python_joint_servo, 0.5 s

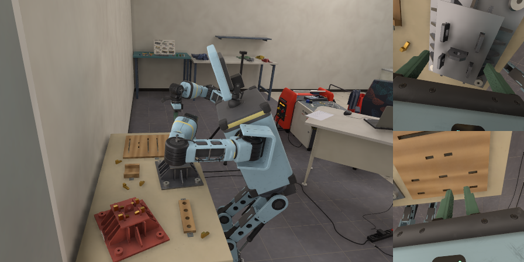R joints 122 69 -81 115 -82 101 32, 440 -351 1011, 1 1 -100, 26 -97 -1, 22. L joints 119 22 -86 126 83 -99 28, 383 52 962, 21 5 -98, -94 -25 -22, 110. Torso joints 403. Base. Camera 320 1347 1677, -1 -92 -40, -100 -1 5
right.servo_j([2.128, 1.201, -1.407, 1.999, -1.434, 1.765, 0.551])
right.gripper.move(0.022)
left.servo_j([2.078, 0.376, -1.501, 2.192, 1.448, -1.720, 0.492])
left.gripper.move(0.110)
torso.move(0.403)
base.move(0.000, 0.000, 0.000)

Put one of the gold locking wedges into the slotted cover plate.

left.servo_j([2.098, 0.375, -1.476, 2.188, 1.483, -1.737, 0.490])
